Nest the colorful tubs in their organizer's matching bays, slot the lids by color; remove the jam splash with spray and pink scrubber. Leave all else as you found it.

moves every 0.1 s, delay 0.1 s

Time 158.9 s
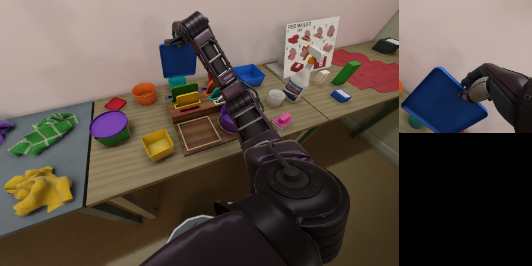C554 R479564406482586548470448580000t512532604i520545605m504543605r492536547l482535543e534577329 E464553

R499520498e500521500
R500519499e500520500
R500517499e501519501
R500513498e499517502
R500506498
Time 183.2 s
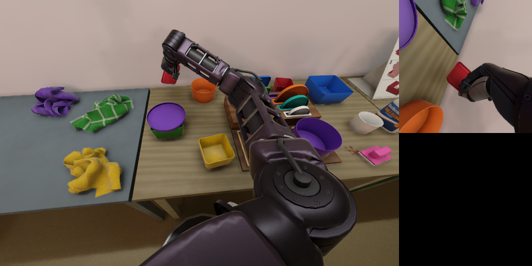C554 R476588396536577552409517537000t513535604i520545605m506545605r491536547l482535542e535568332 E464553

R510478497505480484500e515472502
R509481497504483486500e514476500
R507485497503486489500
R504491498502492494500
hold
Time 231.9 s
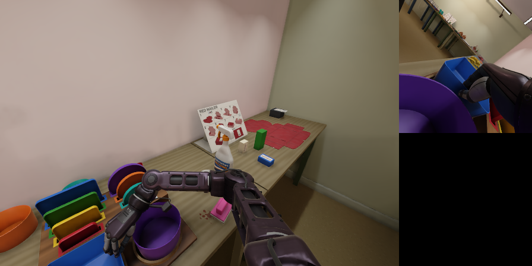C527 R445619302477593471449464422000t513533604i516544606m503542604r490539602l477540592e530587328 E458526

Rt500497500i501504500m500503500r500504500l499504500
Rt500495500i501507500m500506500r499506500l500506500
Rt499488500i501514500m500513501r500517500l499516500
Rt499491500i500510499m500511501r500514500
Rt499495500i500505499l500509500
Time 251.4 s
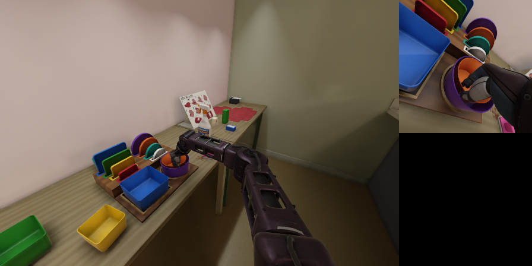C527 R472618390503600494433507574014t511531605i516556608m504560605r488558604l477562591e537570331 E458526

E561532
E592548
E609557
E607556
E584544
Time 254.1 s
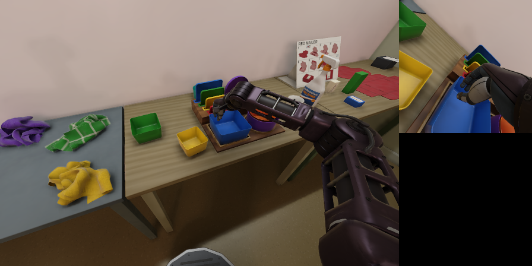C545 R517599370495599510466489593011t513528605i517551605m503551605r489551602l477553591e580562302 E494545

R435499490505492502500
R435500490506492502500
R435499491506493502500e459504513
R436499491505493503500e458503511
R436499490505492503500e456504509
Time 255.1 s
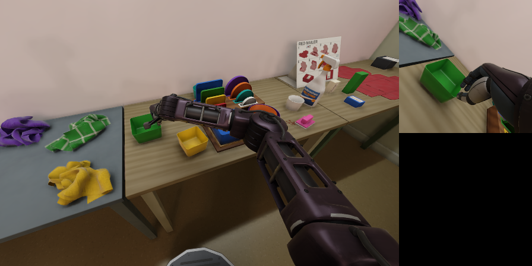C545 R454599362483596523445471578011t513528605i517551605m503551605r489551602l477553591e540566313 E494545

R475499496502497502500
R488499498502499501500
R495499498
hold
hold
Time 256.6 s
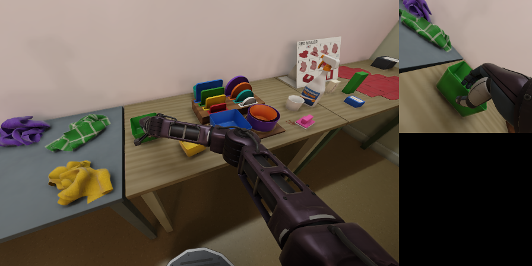C545 R442615362480595526442467575026t512520605i517558605m503559605r489559603l477561591e528576309 E494545

hold
Rt501507500i500495500m500495500r500494500l500495500
hold
Rt500507500i500495500m500495500r500494500l500495500
Rt500506500i500495500m500495500r500494500l500495500
Rt500505500i500495500m500495500r500494500l500495500
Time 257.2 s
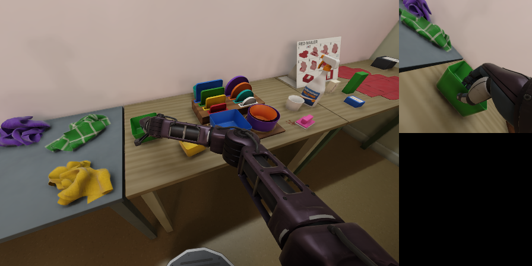C545 R442615362480595526442467575013t513527605i517553605m503553605r489553603l477555592e528577309 E494545

Rt500506500i500495500m500495500r500494499l500495500
Rt500506500i500494500m500495500r500494499l500495500
Rt500506500i500494500m500495500r500494500l500495500
Rt500502499i500497500m500495500l500495500
Rt500507497i500496498m500499499r500496500l500494500
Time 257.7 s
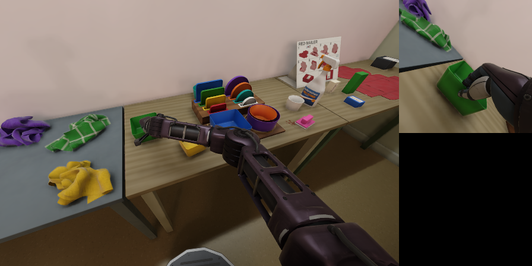C545 R442615362480595526442467575001t513533606i518547607m503545605r489544602l477547592e528577309 E494545

Rt501515494i500492496m500499498
Rt502522491i499488495m501497498
Rt502522490i499487495m501496498r501497498
R500498499t502521491r501496498
R501489499i499486494e503490503
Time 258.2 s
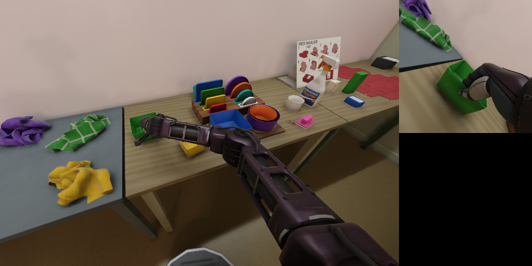C545 R442615362480595526442467575000t513536604i518547606m504545605r489542602l476542592e528577309 E494545

R504478499t501520491
R512471498
R522470498
R535470498
R545469498500501500500
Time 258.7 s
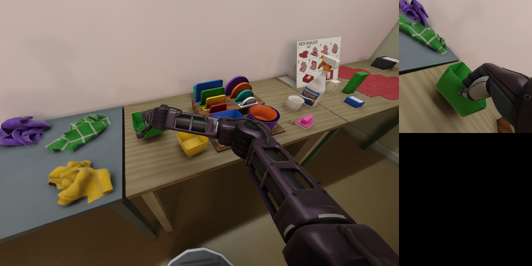C545 R449604362480595526442467575000t514535605i518547606m504545605r489541602l476542592e534571312 E494545

R552468498e551481501
R554467498e553479497
R554468498500501500500e551481493
R555470498e550483489
R557474498e550485485
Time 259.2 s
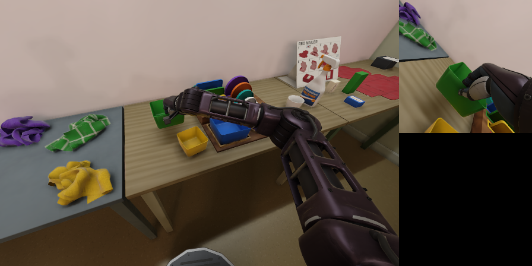C545 R474589362480594527444467576000t514535605i518547606m504545605r489541602l476542592e558562311 E494545

R558480498500501500500e550486481
R560487498
R561494498
R561501498499501499500
R561506498
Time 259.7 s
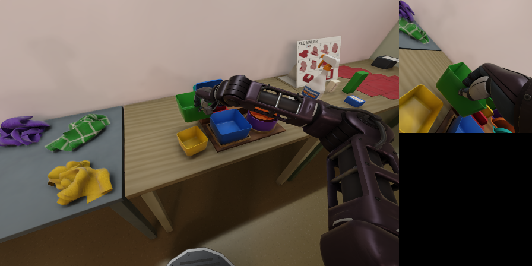C545 R504582361481594527445467576000t514535605i518547606m504545605r489541602l476542592e582557301 E494545

R560510497500501500500
R558511498
R552511498500501500500
R543508498e521498474
R531506498500501499500t500520491r501495498e514496482
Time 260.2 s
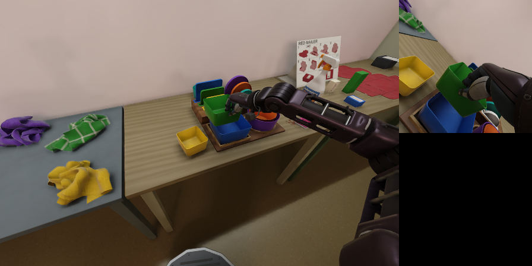C545 R532587361481595527446467577000t514535605i518547606m504545605r489541602l476542592e600558286 E494545

R522504499
R511502499
hold
hold
hold
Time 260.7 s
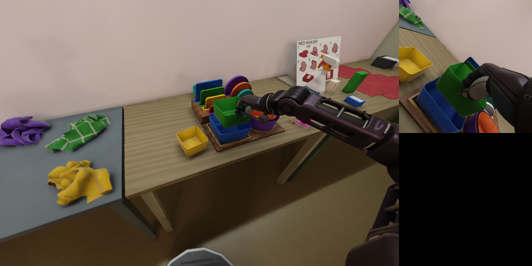C545 R540588360482595527446468578000t514535605i518547606m504545605r490541602l476542592e604557280 E494545

hold
R500508500504498501500
R501517500507497502500
R501526500506497502500
R499528500i498485494m500497499r501495497
R498528501499500499500
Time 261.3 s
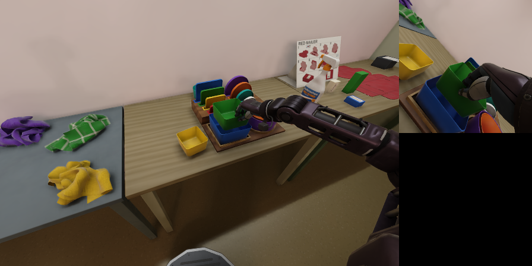C545 R540594361479592532444462574000t514535605i518547606m504545605r490541602l476542592e605560278 E494545

R498525501496500497500
R498517502493500494500
R498510501490500492500i502484493r501498499
R497505501488501491500
R497505501488501491500
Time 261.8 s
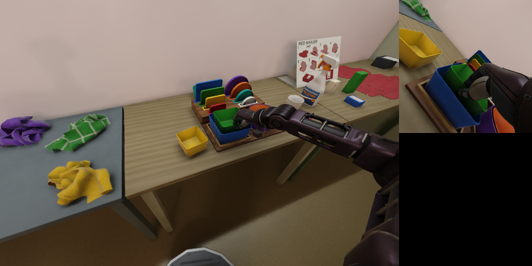C545 R540605362485596524442472576000t513536604i514547606m504544605r490539601l476542592e602563282 E494545

R498505502488501491500
R498505501489500491500
R498506500490500492500t500519492
R498506500491500493500
R499506499493501494500
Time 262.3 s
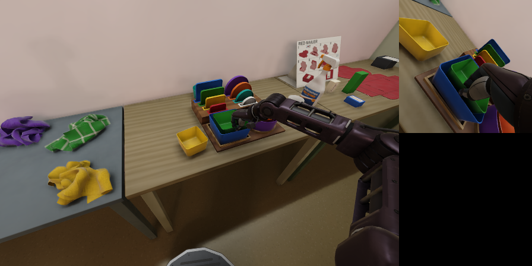C545 R540608362500600504440496580000t513535605i514546605m504544605r490539601l477542592e596561290 E494545

R499505498494500495500
Rt499520491m500499499r500499499
R500501498
hold
hold
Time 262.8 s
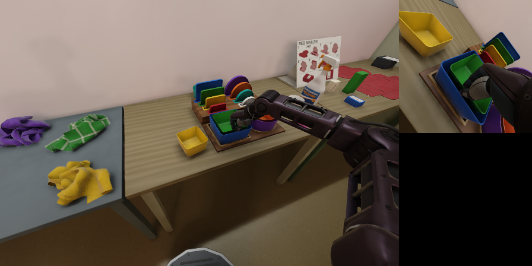C545 R540610361506600496440507580000t513535605i514546605m504544604r490539601l476542592e593560293 E494545

Rt500499500i502494498m500504500r499507503l500504500
Rt501500500i499504500r501505501
Rt500501500m501504500r501505500
Rm501504500r501505500l500505500
Rt500501500i499504500m500504500r499506501l500505500
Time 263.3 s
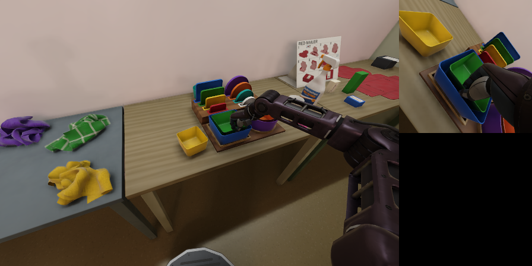C545 R540610361506600496440507580002t513534605i514549605m504548604r491545602l476546592e593560293 E494545

R499500499i499504500m500504500r499507502l500505501
Ri499504500m500505500r499507502l500506501
Ri499504500m500505500r499507501l500506500
Ri499505500m500506500r499506501l501505500
Ri499505500r500505500l501505500
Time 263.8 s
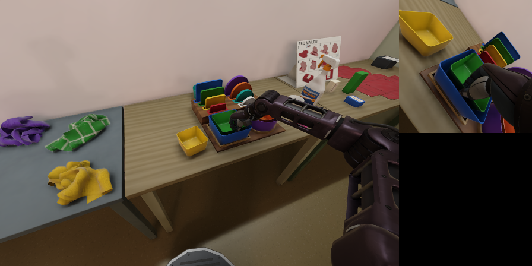C545 R540610361506600496440507580006t513535605i513554605m504555604r490555604l476554592e593560293 E494545

Ri499505500r500503500l501506500
hold
Rl500504499
R499493499t500501500i505495500m500490501r500490498l499491499
R499481499e501489500
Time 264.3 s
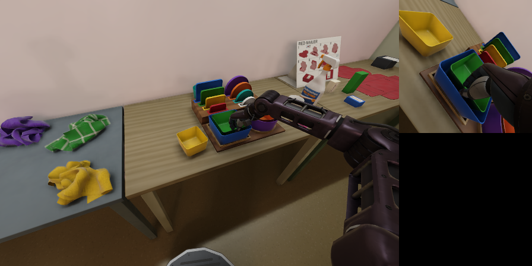C545 R540610361506600496440507580011t513536605i512559605m503560604r489560605l478562592e593560293 E494545

R494472497501500501500i504495500m500496500l500495500
R485471492503499502500t500502499i501495500m500497500r500498499l501497500
R470479485505497505500t500499499i501499500m500499500
R456490478508495507500t500493500i500497500m500497500l500498500
R445498473510494509500
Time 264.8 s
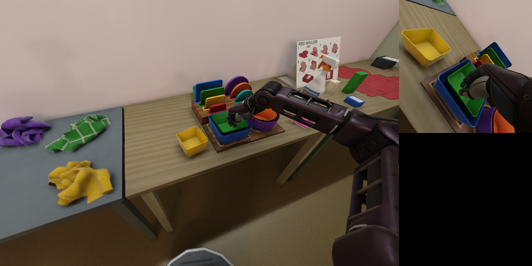C545 R535600359503600500439502579002t513536604i517552605m503551605r489550602l477552592e594557292 E494545

R441500472510493510500m500499500
R444500473510493510500
R449500475509494510500i500499500e489513508
R459501480507496508500e491510507
R470501485504497506500
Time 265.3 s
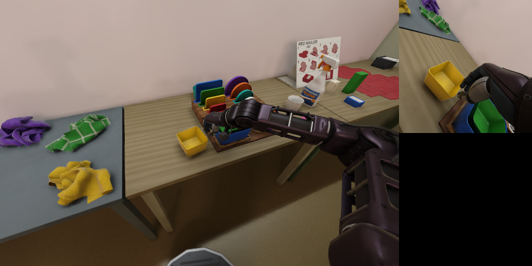C545 R508600347487598516433479571007t513530605i517550605m503549605r489550602l477551592e590562295 E494545

R482500491502498504500
R491500495
hold
hold
hold
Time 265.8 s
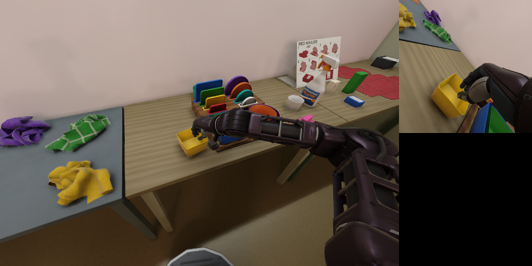C545 R499600343480596519432473568007t513529605i517549605m503549605r489550602l477551592e588564297 E494545

hold
R500499500
R500500500
hold
R499500500
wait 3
R498510498501502500500t500491500i500509500m500509500r500509500l500508500
R497521498501504500500
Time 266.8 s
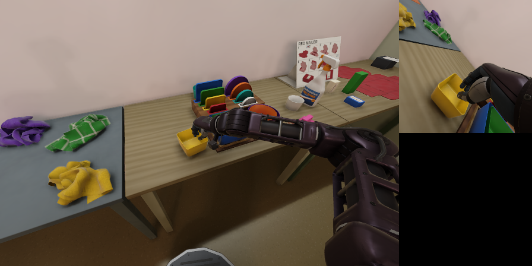C545 R499600343480596519432473568007t513529605i517549605m503549605r489550602l477551592e588564297 E494545

R496530499500504500500l500508500
R496532501
R497528502
R498522502
R499512501
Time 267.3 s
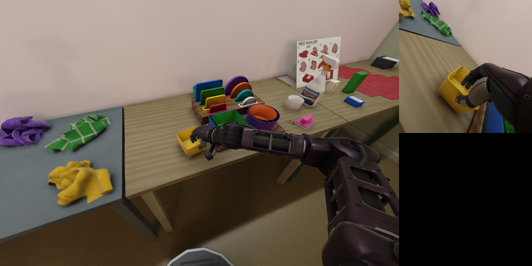C545 R498613344481596520435472571025t512521605i517558605m503558605r489559602l477561592e586573296 E494545

hold
R499500499
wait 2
Rt500507500i500495500m500495500r500495500l500495500
hold
Rt500507500i500495500m500495500r500495500l500495500
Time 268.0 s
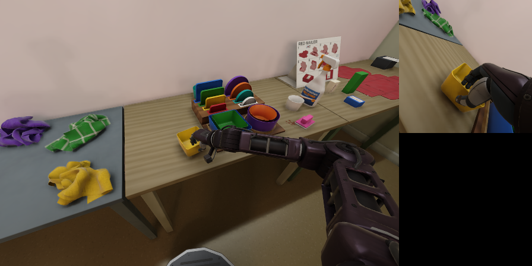C545 R498616344481596520435472571023t513522605i517557605m503557605r489558602l477560592e585575296 E494545

Rt500506500i500494500m500495500r500495500l500495500
Rt500506500i500495500m500495500r500495500l500495500
Rt500506500i500494500m500495500r500495500l500495500
Rt500506500i500494500m500494500r500494500l501495500
Rt500505500i500494500m500494500r500494500l501495500
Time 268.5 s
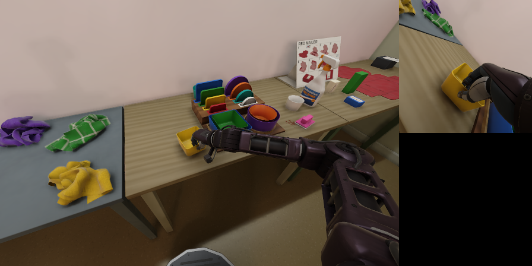C545 R498616344481596520435472571004t513532605i517549606m503549606r489550602l476551592e585575296 E494545

R499500499t500501499i500499499m500494499r500494500l500495500
Rt501510496i500494497m500499498r500494500l500494500
Rt502518493i499491496m500499498l500495500
Rt502523490i499488495m500498497
Rt502521491m501496498r501496498
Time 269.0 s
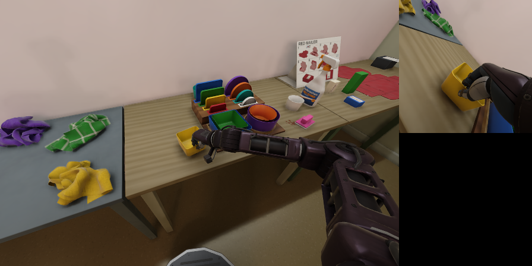C545 R498616344481596520435472571000t513534605i518547606m503545605r489542603l477543592e585575296 E494545

R499497499
R500488500t501519492
R502477501500501500500
R507468503
R514463505500502500500e511474498
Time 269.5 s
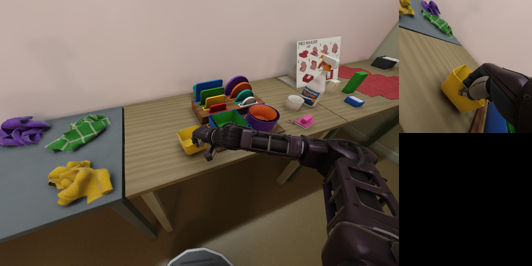C545 R498612344481596520435472571000t513536605i517547606m504545605r489541603l477542592e585573296 E494545

R523458510501502500500
R529455513500503500500
R537454517500503500500
R542459520500504500500
R548473523500505500500
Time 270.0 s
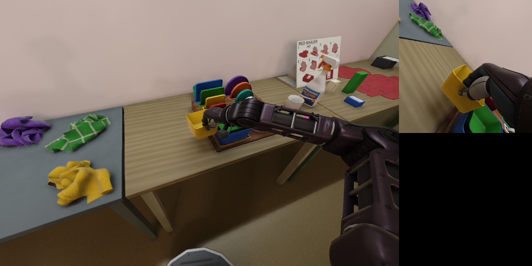C545 R510592350482596521438472574000t513536605i517547606m504545605r489541603l477542592e593559293 E494545

R551488524500505500500
R548503522501504500500
R540511518501504499500
R528512514
R519509509500502500500i499486495m499497499r501496498e504500495
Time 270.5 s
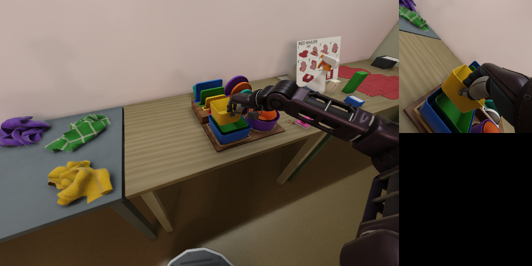C545 R533587361483596522444472578000t513536605i517547606m504545605r489541603l477542592e600557285 E494545

R509505504
hold
R499500499
hold
hold
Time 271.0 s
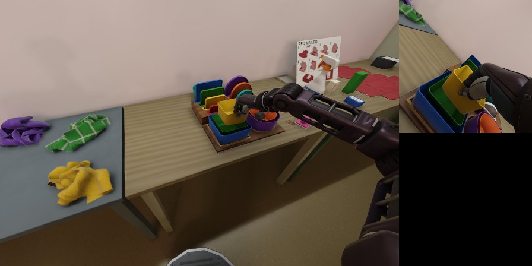C545 R539590364484596523445472579000t513536605i516548606m503545605r489540602l477542592e601557284 E494545

Rt500518492i501485494
hold
hold
hold
R498507501502498501500
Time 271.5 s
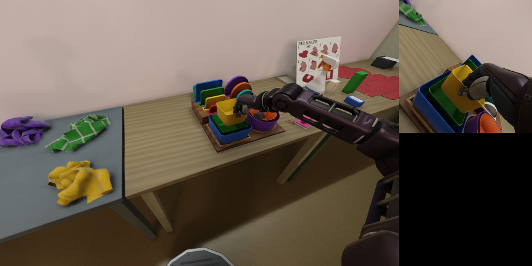C545 R539590363484596523445472579000t513535605i519547606m503545605r489541602l477542592e601557284 E494545

R497516503503495502500
R498525504503495502500
R498528503501497501500
R498526502498499498500
R498522501494500495500
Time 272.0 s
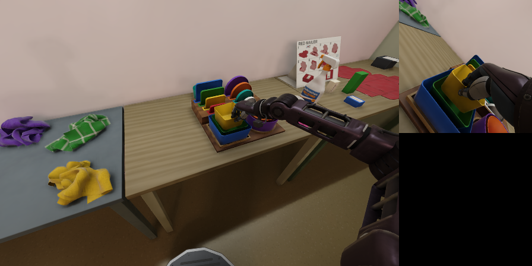C545 R538599365480595524441469575000t513535605i519547606m503545605r489541602l477542592e601561284 E494545

R498515501491500493500t499519491i498486494m501498499
R497510501490500492500
R498507502489500491500
R498507501489500490500
R498506500490500491500
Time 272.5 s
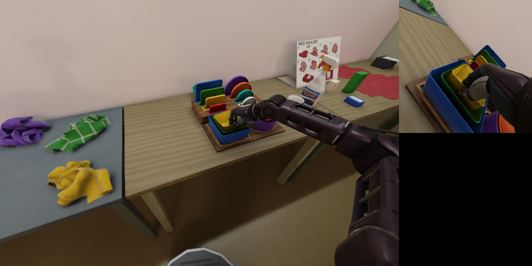C545 R538607366491599510439487578000t513535605i518547606m504545605r489540602l477542592e595562290 E494545

R498506499491500493500
R500506497493500494500
R501506496494500495500
hold
R500501497
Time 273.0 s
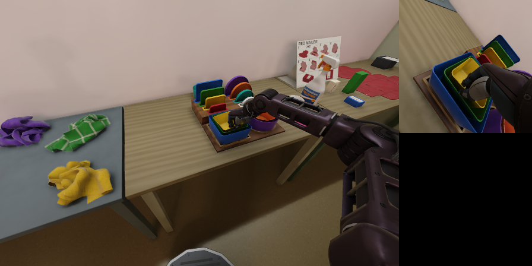C545 R538611365503600496438505578000t513535605i518546606m504544605r490540602l477542592e591561295 E494545

hold
hold
R499500499
Rt501500500i500504500m500504500r500504500l500503500
Rt500501500i499504500m501504500
Rt500501500m501504500r501504500l500503500
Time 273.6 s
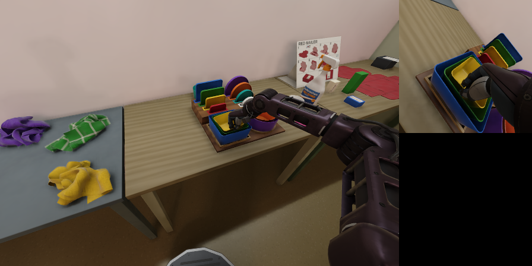C545 R538611364503600494438506578000t513534605i518547606m504545605r490541602l477542592e590561295 E494545

Rt500501500i498504500m500504500r500505501l500503500
Ri499504500m500504500r499506501l500503500
Ri500504500m500504500r499506501l500504500
Ri502505501m500504500r499506501l500504500
Ri502506501m500505500r499507501l500505500
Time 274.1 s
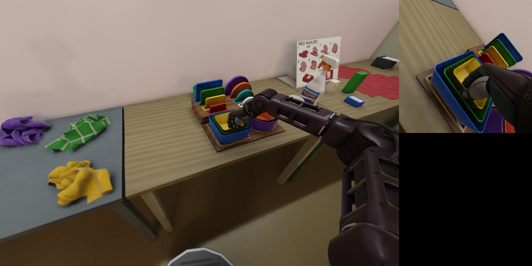C545 R538611364504600494438507578005t513535605i516554606m504552604r489549603l477548592e590561295 E494545

Rm500505500r499507501l500505500
Rm500505501l500506500
Rl500506500
Rl500507500
Rl500507500
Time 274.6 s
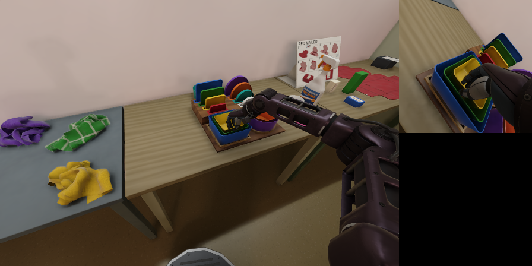C545 R538611364504600494438507578011t513535605i518560607m504559605r488558604l477556592e590561295 E494545

R499498499t499492500i499491499m499492500r501493498l500495500
R499489499t499491499e501492500
R499479499t499491499r501495498
R501470499500499500500
R503465500501498501500t500499500m500499500
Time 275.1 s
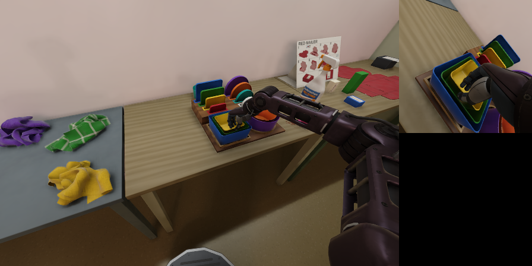C545 R538607364504600494438507578011t512528604i517551606m503552605r489551602l477554592e591558295 E494545

R509461501503494502500t500502501
R515457502505491504500
R519455502506489505500t500502500
R519455502506489506500
R517461502505491505500
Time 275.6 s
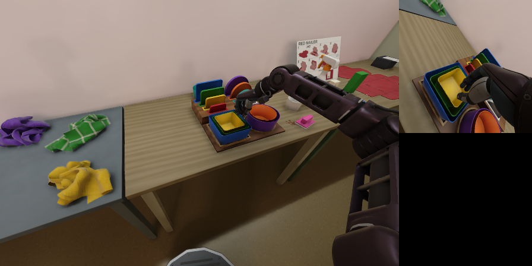C545 R544588365499600500430499571010t512528605i517551606m503551605r489551602l477553592e593553292 E494545

R513469502504493504500
R507482501503495503500
R502493500501498501500
hold
hold
